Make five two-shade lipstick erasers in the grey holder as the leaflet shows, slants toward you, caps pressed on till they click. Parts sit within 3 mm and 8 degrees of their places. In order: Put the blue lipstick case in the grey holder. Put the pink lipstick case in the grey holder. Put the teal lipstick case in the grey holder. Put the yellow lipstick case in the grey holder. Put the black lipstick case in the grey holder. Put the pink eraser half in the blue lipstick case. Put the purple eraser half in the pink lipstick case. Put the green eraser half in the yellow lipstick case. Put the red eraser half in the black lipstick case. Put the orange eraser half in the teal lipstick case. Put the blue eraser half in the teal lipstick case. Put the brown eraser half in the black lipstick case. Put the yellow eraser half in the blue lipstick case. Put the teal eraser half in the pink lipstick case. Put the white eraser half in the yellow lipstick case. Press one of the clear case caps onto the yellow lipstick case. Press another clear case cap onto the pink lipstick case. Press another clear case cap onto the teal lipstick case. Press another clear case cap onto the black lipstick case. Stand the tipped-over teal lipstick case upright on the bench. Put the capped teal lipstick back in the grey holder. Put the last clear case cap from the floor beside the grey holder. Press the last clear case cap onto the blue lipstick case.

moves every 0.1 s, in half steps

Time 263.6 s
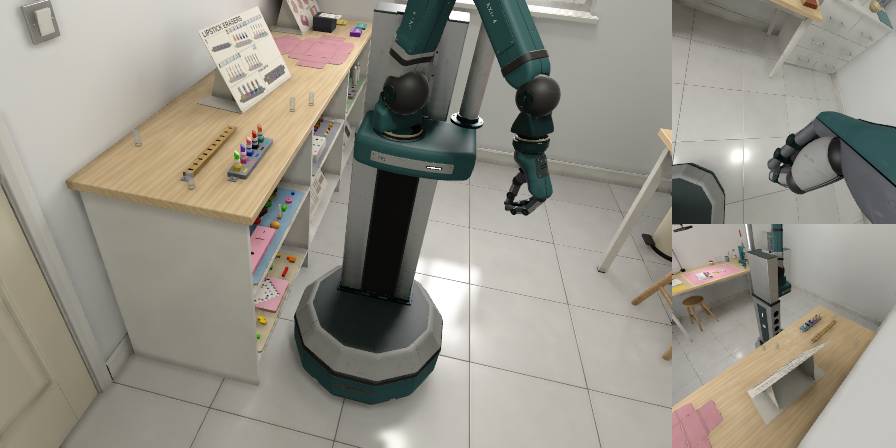C538 R602635451476591533553541425000t515541624i524550625m506550625e556522511

R617500592499458497500
R608500598499460497500
R600500607499460497500
R592500616499460497500
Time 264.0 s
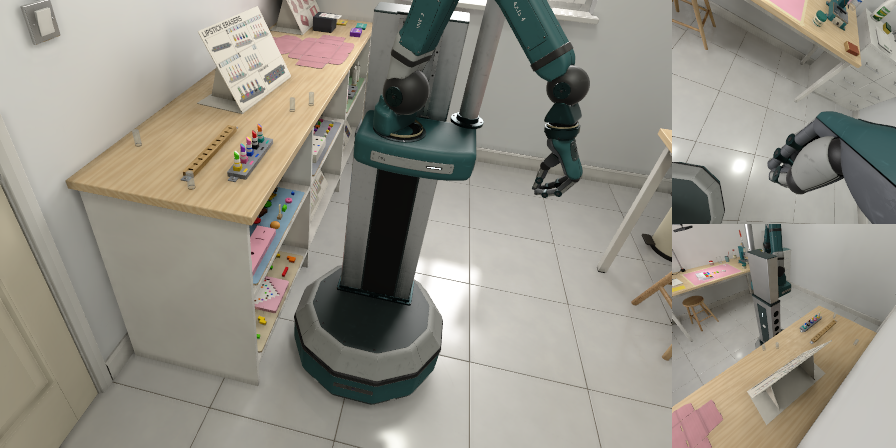C538 R623635469468592524573540444000t515541624i524550625m506550625e560522514

R584500624499460497500
R574500629499460497500
R565498632499460497500
R553498632499462497500
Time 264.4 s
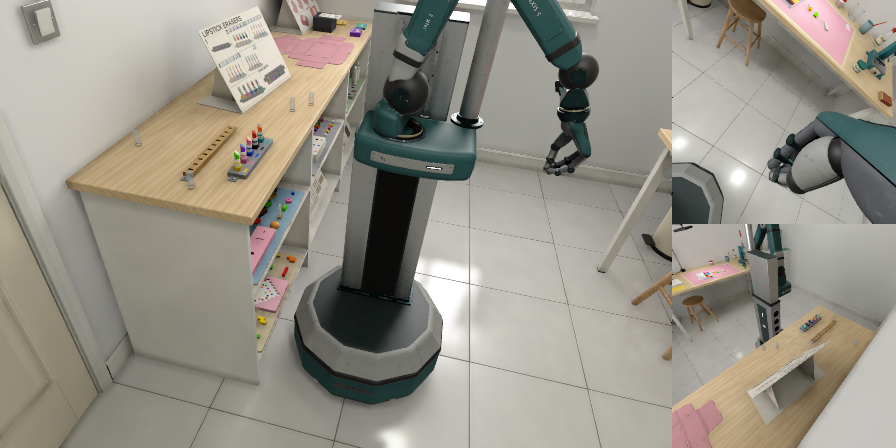C538 R638635494464592513587539468000t515541624i524550625m506550625e564523518

R542500630501464498500
R530500612501472498500
R518500583501480498500
R510500554501488498500
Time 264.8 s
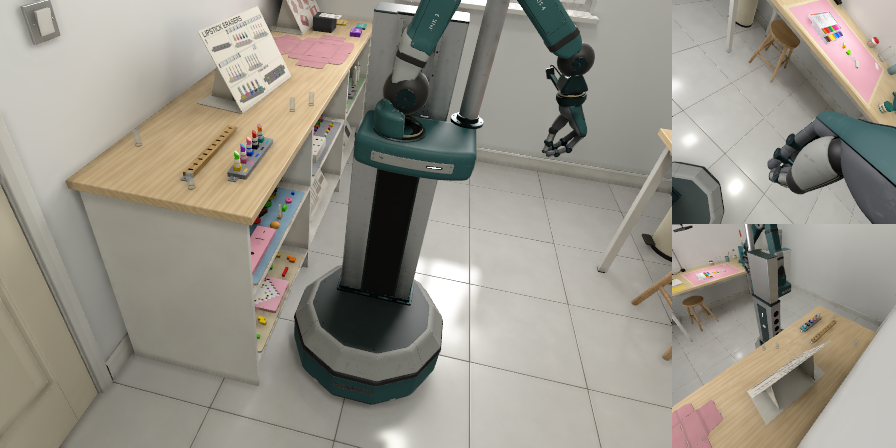C538 R644635514462593505592538488000t515541624i524550625m506550625e566523522

hold
hold
hold
hold
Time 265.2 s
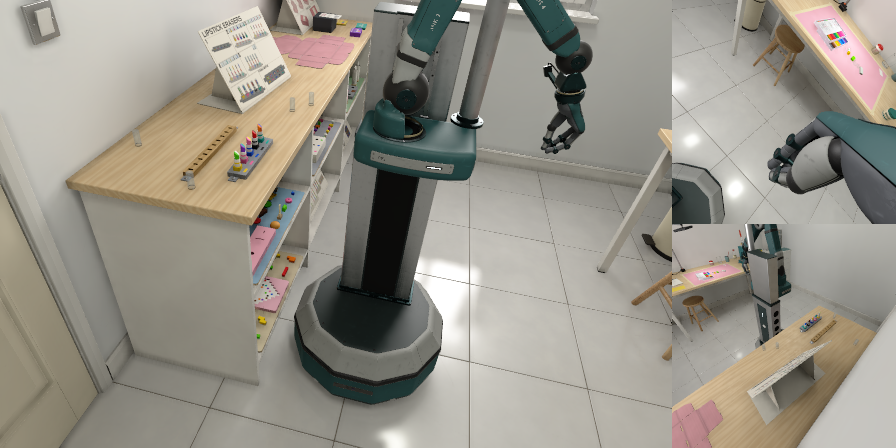C538 R645635517463593504592538490000t515541624i524550625m506550625e567523522

hold
R496500481500506500500
R493502452499514497500
R489506417500524496500
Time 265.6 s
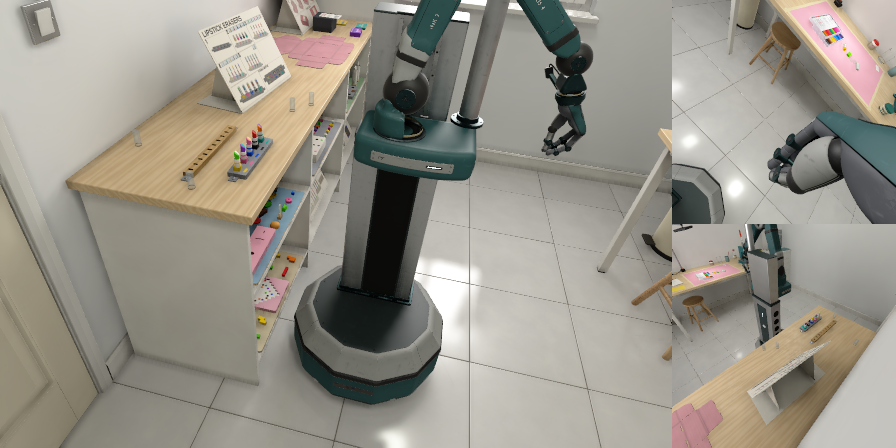C538 R644635513464593506592537485000t515541624i524550625m506550625e566523522

R483508387499532494500
R470510369498536496500
R459510361498538496500
R445508360496540495500
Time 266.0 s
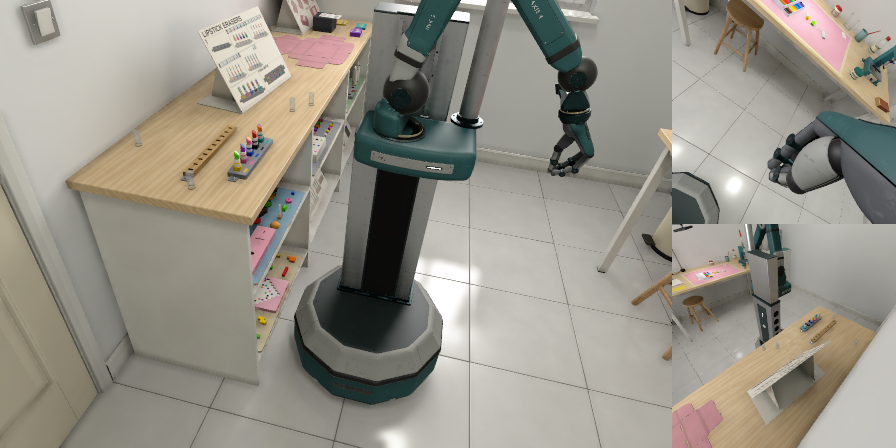C538 R640637489469594514586534462000t515541624i524550625m506550625e565523517

R436508363496540495500
R425508366496540495500
R417510370496540495500
R408510376493540496500
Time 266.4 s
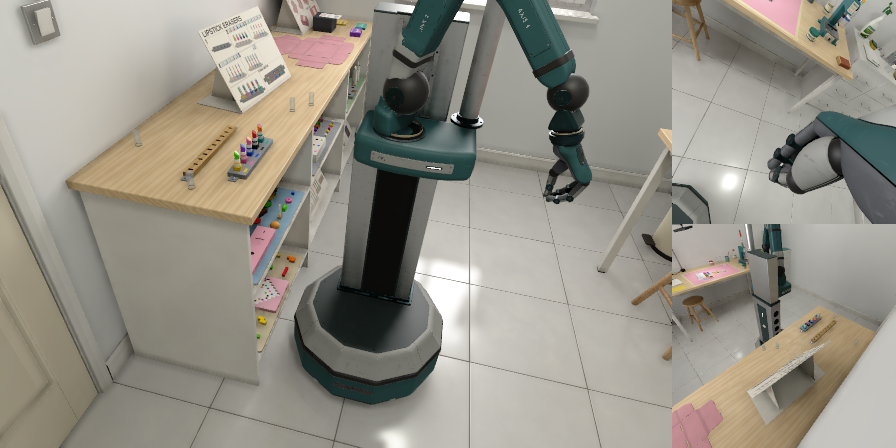C538 R626639463478595520572530438000t515541624i524550625m506550625e563523511

R400508383493540496500
R390506391495540497500
R383508398494540498500
R376508408494538498500
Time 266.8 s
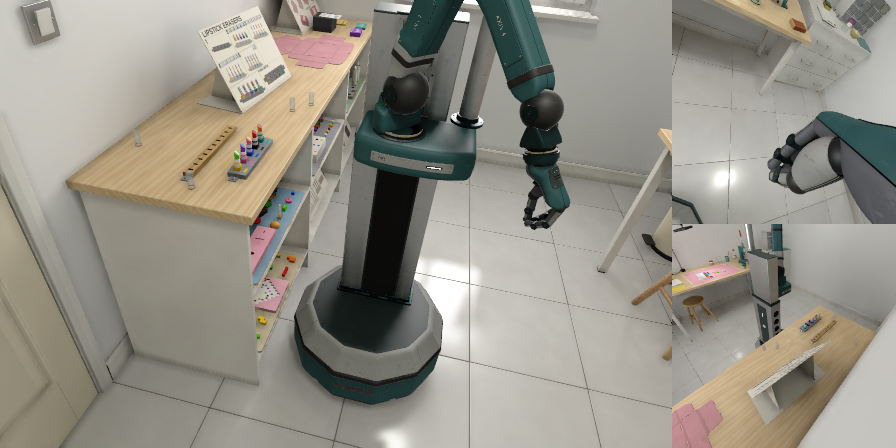C538 R606640441487597522552526418000t515541624i524550625m506550625e559523506

R369506415494538498500
R365506425494538498500
R360506433494538498500
R355508444493538500500
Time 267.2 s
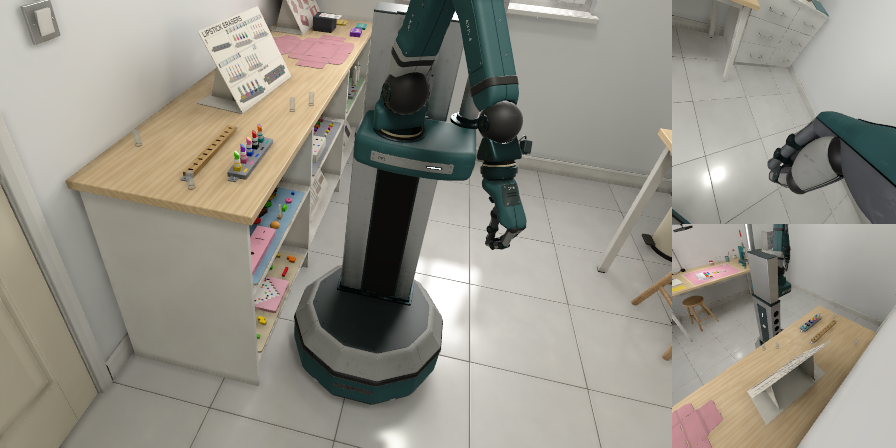C538 R581642425495598522527522406000t515541624i524550625m506550625e554524502

R351508454493538500500
R348506466494538501500
R349506476494538501500
R347506487494538501500
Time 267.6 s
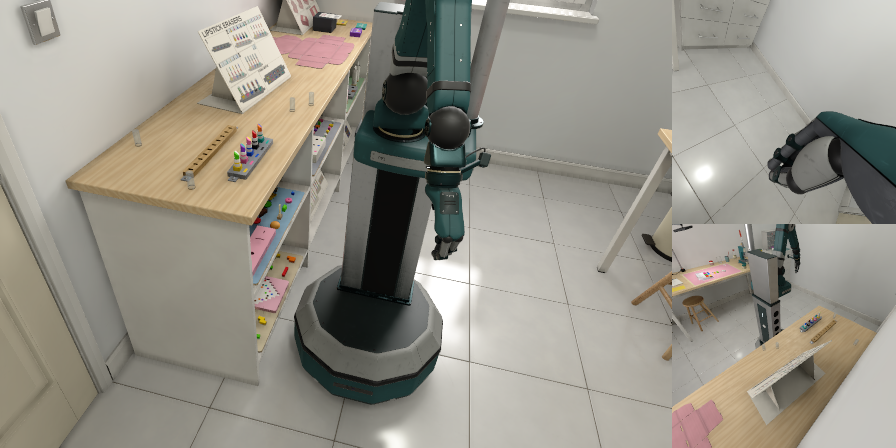C538 R552643418501598518500518402000t515541624i524550625m506550625e547524499

R346506496494536501500
R346506506493536503500
R345506514495536504500
R347506527496536502500
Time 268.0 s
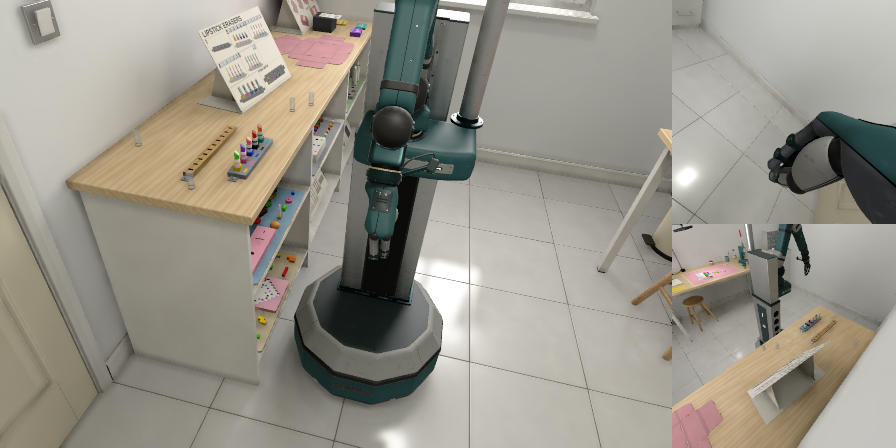C538 R522644417505599514474515405000t515541624i524550625m506550625e540525498

R351504535495536504500t500503499
R353504543495536504500t500498500i500504501m500504501
R355506551495536504500t500489501i501513502m501514501
R359506559497536505500t500483501i500518501m500515501
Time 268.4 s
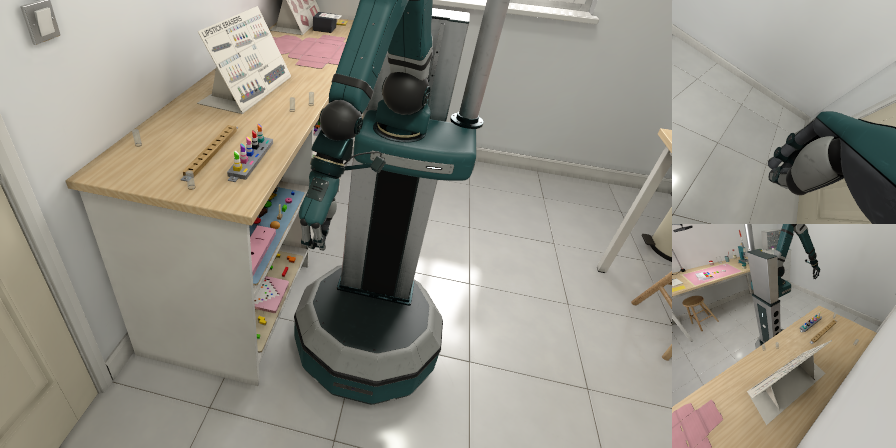C538 R493645425506599509449511415000t515539624i524554626m507554625e532526499

R363506569497536505500i500516500m500517500
R369504577497534505500t500490500i499510499
R374506585498534503500
R376506592498534503500m500502500
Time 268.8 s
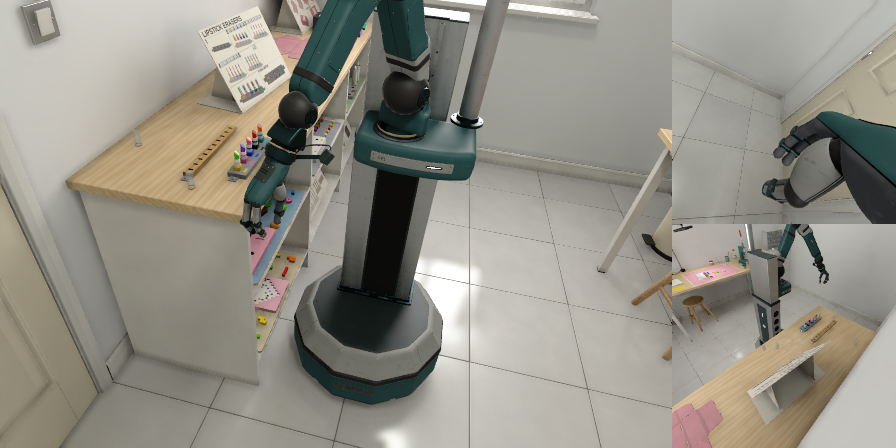C538 R467647439506600505429508430031t515524625i524570626m507570625e524527501

R382506598497534505500
R388506604498532506500
R394508608500532504500
R401508612500532504500
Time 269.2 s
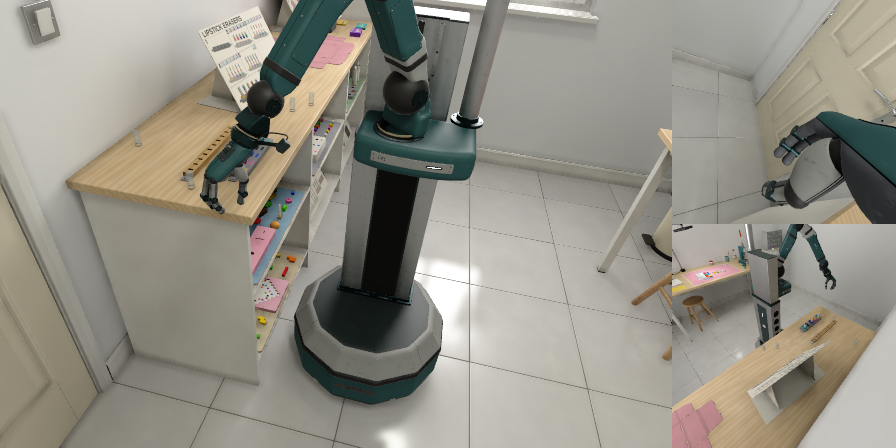C538 R445648458505600502414505449032t515523625i524570625m507571625e516529506

R407510618500532504500
R412510624500532504500
R418512628500532504500
R424516629500530504500
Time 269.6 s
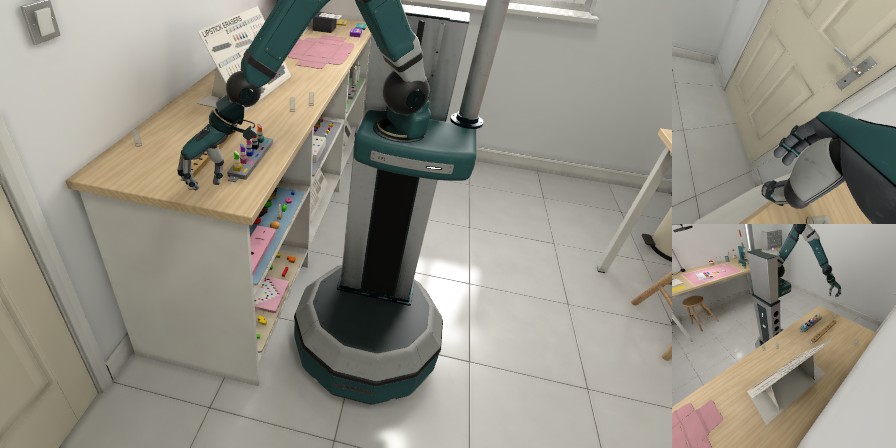C538 R426650482503600500405503470032t515523625i524570625m507571625e507531512

R429518628500528504500
R439520620501526503500
R447524608501522503500
R457530592501518503500
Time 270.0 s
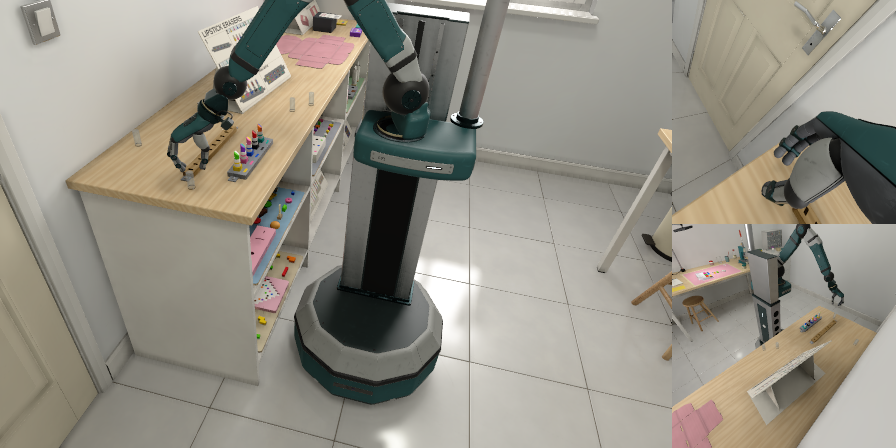C538 R413654505501600500401501489032t515523625i524570625m507571625e499535519

R467536574501514503500
R476538551501510503500
R488538530
R495524516502502501500
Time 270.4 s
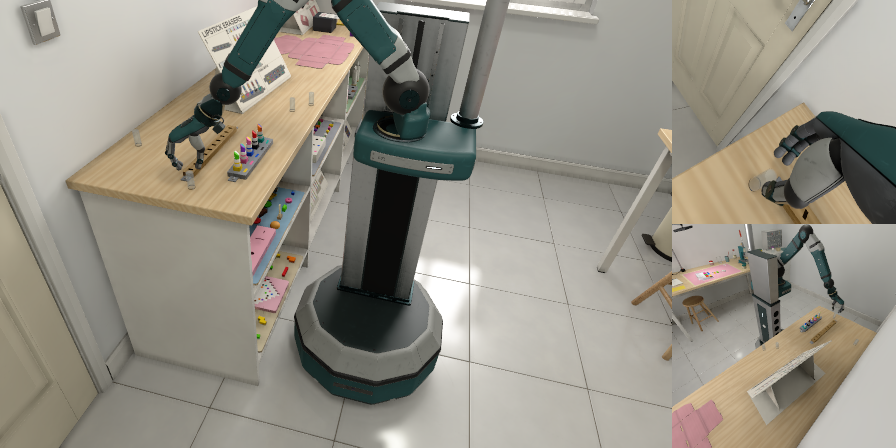C538 R408662516500600500400500497032t515523625i524570625m507571625e492541523

hold
hold
hold
R500512500
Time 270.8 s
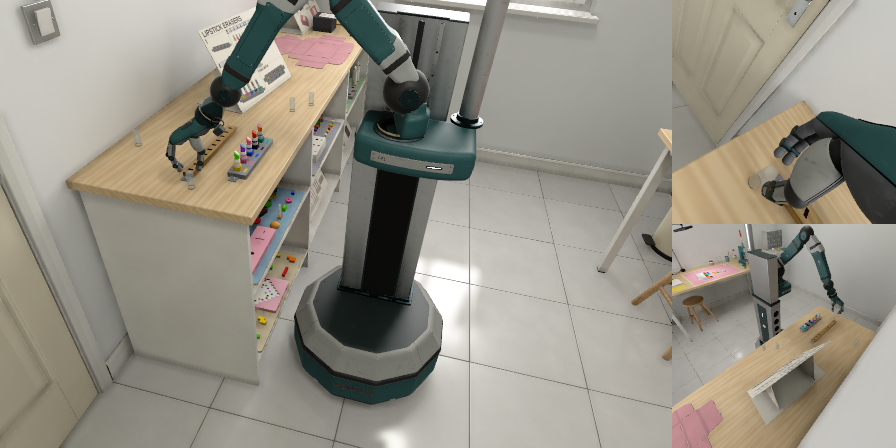C538 R408663517500600500400500497032t515523625i524570625m507571625e491541523

R500524500
R500530500
R500524500
R500514500
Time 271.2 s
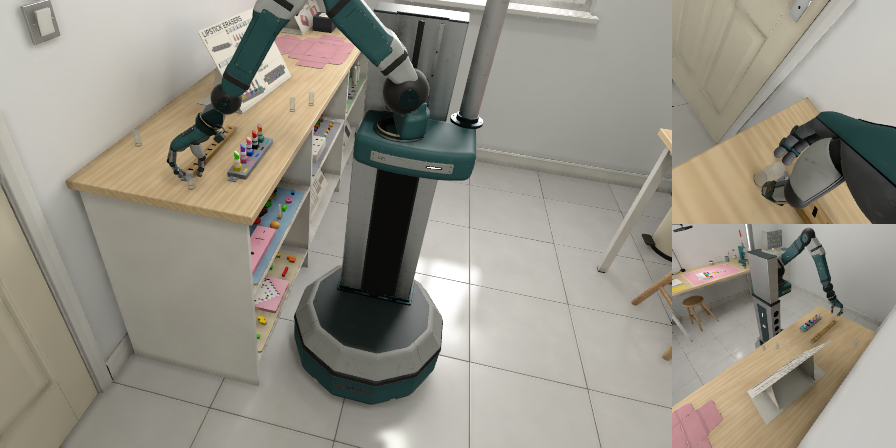C538 R408669517500600500400500497032t515523625i524570625m507571625e488544523

hold
R500500500
Rt500507500i500495500m500495500
hold
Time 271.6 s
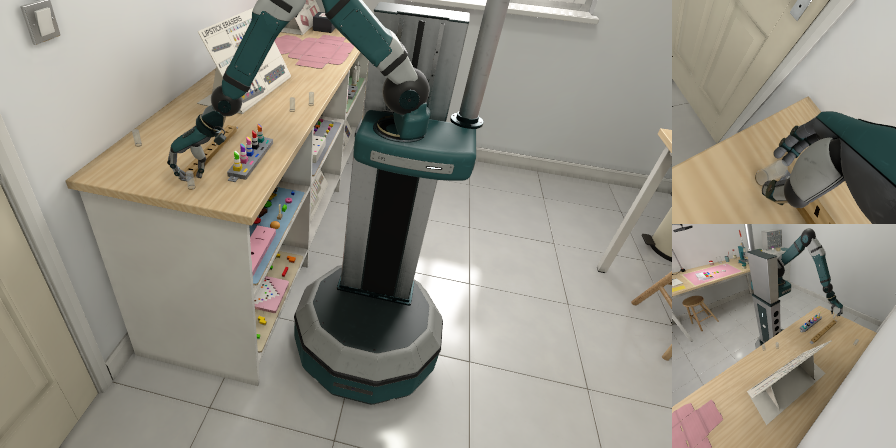C538 R408669517500600500400500497027t515526625i524568626m507569626e487545523

Ri500495500m500495500
Rt500505500i500494500m500495500
Rt500504500i500495500m500495500
Rt500504499i500497499m500497499
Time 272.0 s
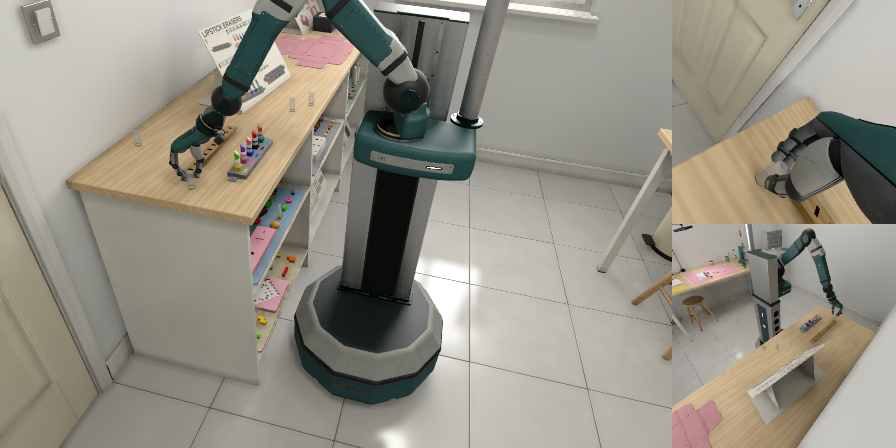C538 R408669517500600500400500497016t515531625i524562626m507563626e487545523

Rt501510497i499496498m499496498
Rt501515495i499494498m499494497
R500496500
R500480500i499493498m500494498
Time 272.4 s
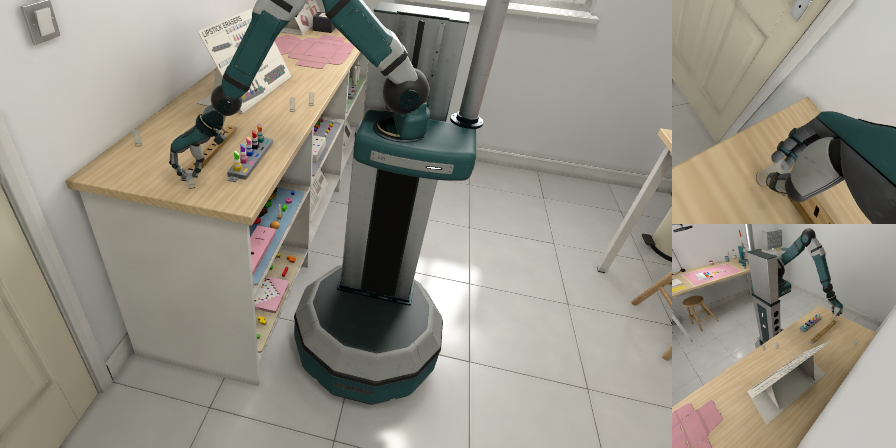C538 R408669517500600500400500497013t515534624i524562625m506562625e488544523

R500460500t501513496i499492498m500493498
R500434500
R500416500m500493497
R500422500
